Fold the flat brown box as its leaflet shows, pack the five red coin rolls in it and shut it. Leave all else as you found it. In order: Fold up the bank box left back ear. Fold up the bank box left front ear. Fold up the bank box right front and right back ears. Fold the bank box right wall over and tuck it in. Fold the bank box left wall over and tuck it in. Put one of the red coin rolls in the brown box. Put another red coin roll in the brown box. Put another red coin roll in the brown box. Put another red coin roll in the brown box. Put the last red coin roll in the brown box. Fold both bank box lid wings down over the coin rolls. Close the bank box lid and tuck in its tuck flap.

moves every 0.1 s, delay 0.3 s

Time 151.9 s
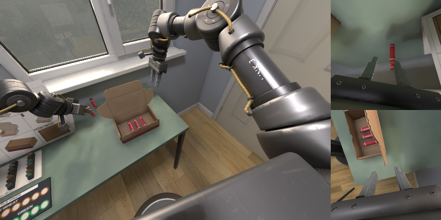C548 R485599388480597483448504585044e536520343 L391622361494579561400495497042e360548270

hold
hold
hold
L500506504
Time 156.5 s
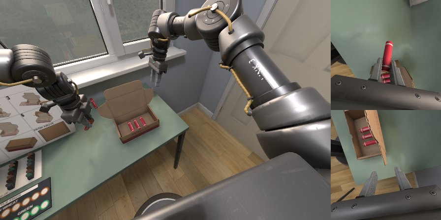C548 R485599388480596483448504585044e535520343 L419612329498600504507496600019e381521285

L538505507506538514500e549493522
L538511520507535512500
L535515529508532510500
L527514528507524507500
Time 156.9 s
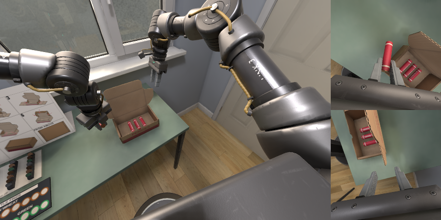C548 R485598388480596483448504585044e535520343 L434613328480597517560498580019e400515294

L518510521506516504500
L508505511
L502501504
L500499501500500500500
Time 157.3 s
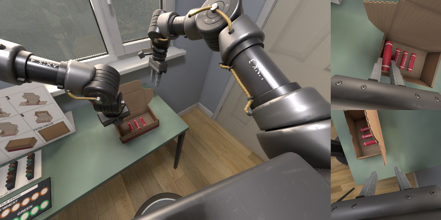C548 R485598388480596483448504585044e535520343 L445618338479592533584500554019e413519300

hold
hold
L499509500
L498520501499500499500
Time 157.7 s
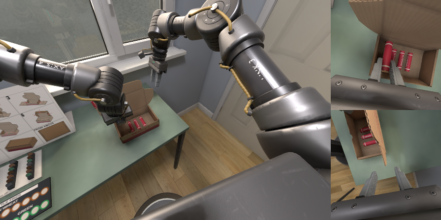C548 R485598388480597483448504585044e535520343 L446619340479592534585500552019e414520301

L498533502497500498500
L498539503496500498500
L500538501495500497500e498528507
L501530498495500497500
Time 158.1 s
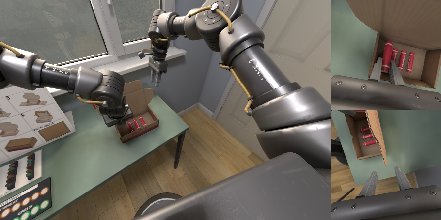C548 R485598388480596483448504585044e535520343 L445626340480592532585500552019e413526303

L503522496494500496500
L503518494493500495500
L502515495493500495500
L501515497494500496510
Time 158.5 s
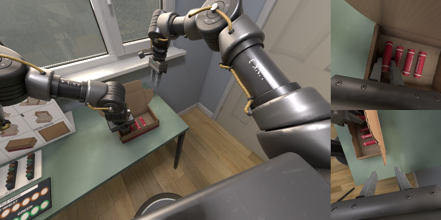C548 R485599388480596483448504585044e535520343 L446639340484595525585500552019e412536305

L501511499497500498503
L501506499498500499507
hold
hold
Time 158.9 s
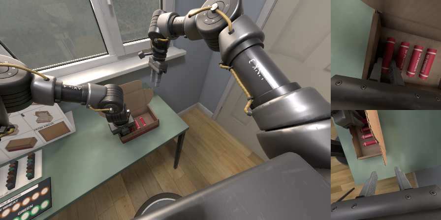C548 R485599388480596483448504585044e536520343 L447645339489598518585500552029e410540305

hold
hold
hold
hold
L500493499501500501500
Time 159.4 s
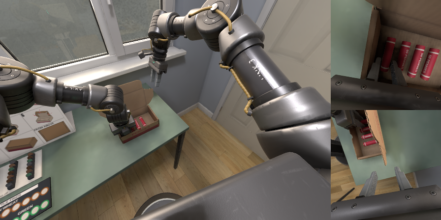C548 R485598388480596483448504585044e535520343 L447645339490598517585500552026e410541305

L501485498
L502470497503500502500
L501459495505499503500e501465493
L494452489506497504500e498458489
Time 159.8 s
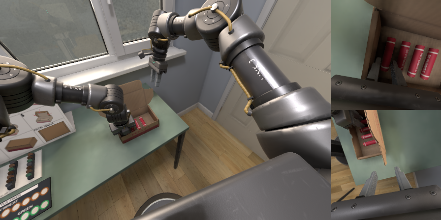C548 R485599388480596483448504585044e535520343 L447642338489598518585500552026e410539305

L484454482506494504500e492460486
L470465474505488502500e481469483
L459479468502481500500
L451490466498472495500
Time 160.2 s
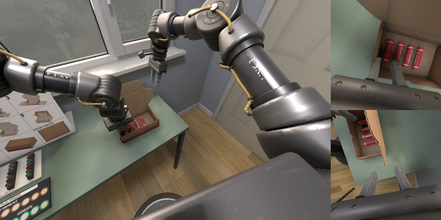C548 R485598388480596483448504585044e535520343 L444625334483595525583500556026e408524301

L450496469495465491500
L450499471493460487500
L452501474492459486500e442507461
L456501486495459485500e447510460
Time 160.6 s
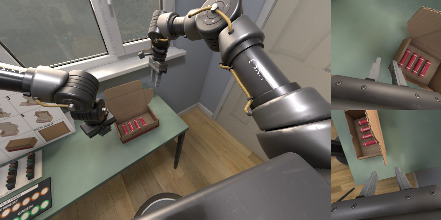C548 R485599388480596483448504585044e535520343 L427619322481596518558496581026e392519292

L463501501500459485503e455513463
L472501523506459486500e466516472
L478502540511459486500e476520481
L482502551514460488500e485520490
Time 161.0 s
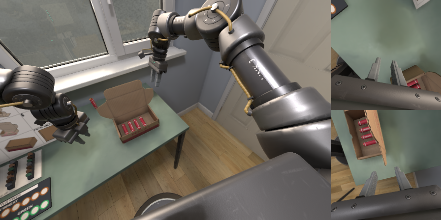C548 R485598388480597483448504585044e536520343 L410619316496600505505495600027e371523277

L483502555516459489505e490519495
L484501557517459489500
L484501557517459489500
L485501556517460489500
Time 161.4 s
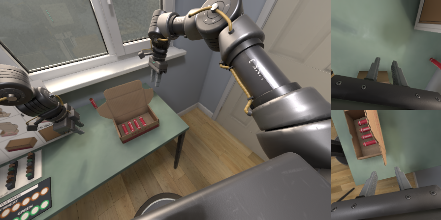C548 R485598388480596483448504585044e536520343 L401620334506597523448483584034e364531271

L484501557517459489508
L484501558517459489500e511519517
L485501557517459489500e516520521
L486500555517460489500e521520526
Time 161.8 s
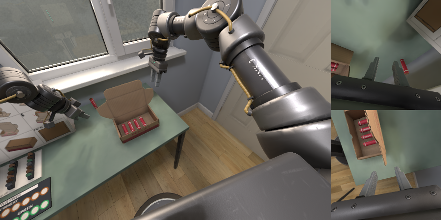C548 R485598388480597483448504585044e536520343 L393621359498587548406482530042e364540274

L487501550516463490500e524520527
L490500539512472493500
L494500526508481496500
L499499514505491498500
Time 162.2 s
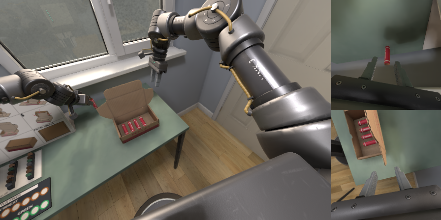C548 R485598388480597483448504585044e535520343 L387621377483578560402494480042e371547283

hold
L501499501501500500500
hold
hold
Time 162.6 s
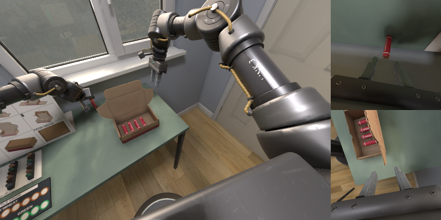C548 R485599388480596483448504585044e535520343 L385621384476575562407500463042e376551288

L499507504
L498514507500500500493
L496522511
L496523512500500500490
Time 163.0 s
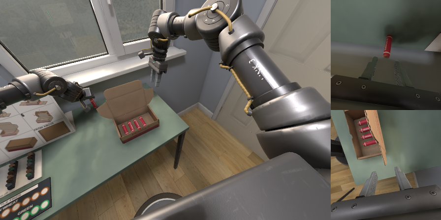C548 R485598388480596483448504585044e535520343 L385622385476574562407500464042e376551288

L496521510
L498516508
L499509504
hold
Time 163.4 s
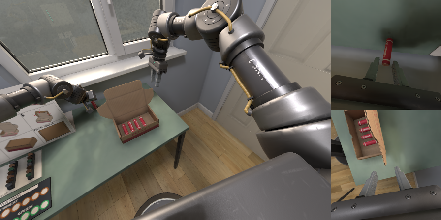C548 R485599388480596483448504585044e536520343 L384632390476575562407500464032e380557291

hold
L500499500500500500493
hold
hold
hold
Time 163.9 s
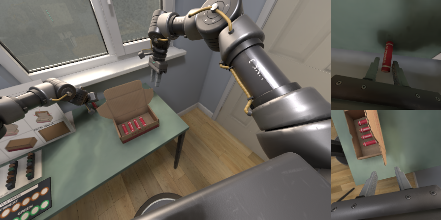C548 R485598388480596483448504585044e535520343 L383633391476575562407500464032e381559292

L500500500500500500491
hold
hold
hold
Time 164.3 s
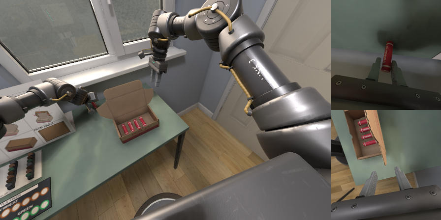C548 R485598388480596483448504585044e535520343 L383633391476575562407500464019e381559292

L501493498500500500497
L501485497e496488498
L502470494e492479496
L505459489499502501500e490472492
L509457480497509502500e483468487
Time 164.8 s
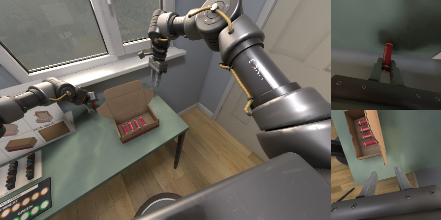C548 R485599388480596483448504585044e536520343 L384630390476575562407500464019e381558291

L515463471493517503500e480467480
L520478459489527505500e477473477
L525490451485535506500e478477475
L528497445483540506500e480478475
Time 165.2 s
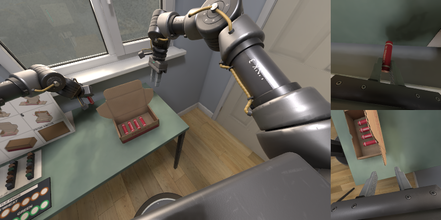C548 R485598388480596483448504585044e535520343 L387615383481577561403497475019e375545286

L529498444483541506500e487479481
L530499443483542507500e493480487
L530499442482542507500e498480492
L529499443483542507500e504481498
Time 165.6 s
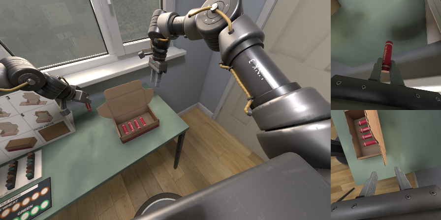C548 R485598388480596483448504585044e536520343 L398613363503588548404489526019e367537277

L530499445483542507500e510481504
L534499450484542509500e519480513
L539499459487541511500e530480523
L547499471491541513500e544479532
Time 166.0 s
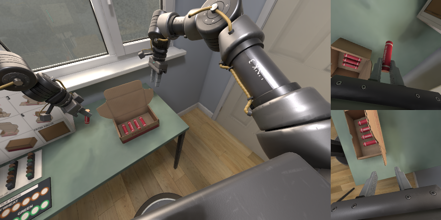C548 R485598388480596483448504585044e536520343 L411612338514597518442493581019e368529275

L553500483494541515500e557480538
L557501498498540516500e567483540
L557504511501538515500e574488538
L555506525504536513500
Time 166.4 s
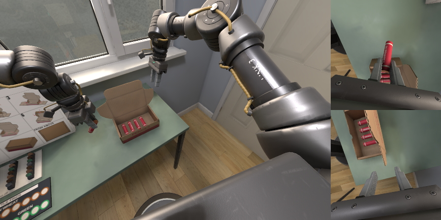C548 R485598388480597483448504585044e536520343 L430612328500600502495498600019e384521287

L553507535506535513500
L552508540507535512500
L553508542508534512500
L551508541508533511500e567507509
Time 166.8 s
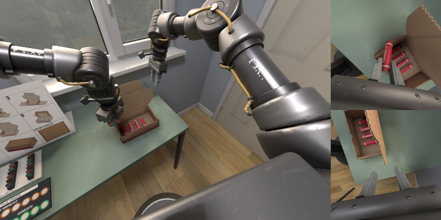C548 R485598388480596483448504585044e535520343 L449614336485598510539496592019e413518300

L548507538507531510500e557512506
L536505530506524508500e538515504
L524503520504516505500e523513503
L511501511503508502500
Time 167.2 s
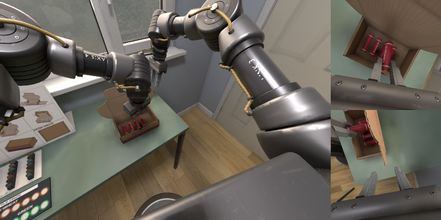C548 R485598388480596483448504585044e535520343 L469618353479594528577498564019e440521305

hold
hold
hold
hold
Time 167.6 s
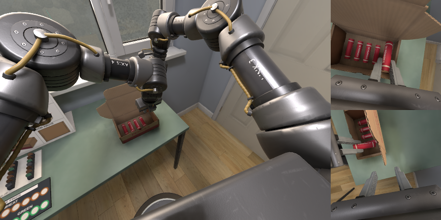C548 R485598388480596483448504585044e535520343 L476619358479591534585500552019e446525306

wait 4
L499509500499500500500
L498520502498500499500e496520506
L498533503497500498500e493533509
L498539503497500498500e492540509
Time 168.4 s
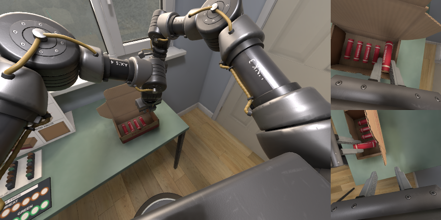C548 R485598388480596483448504585044e535520343 L476619358479591535585500552019e446526306

L499537501496500497500e493537507
L501530498495500497500e494529504
L502522496493500496500
L503519494492500495500
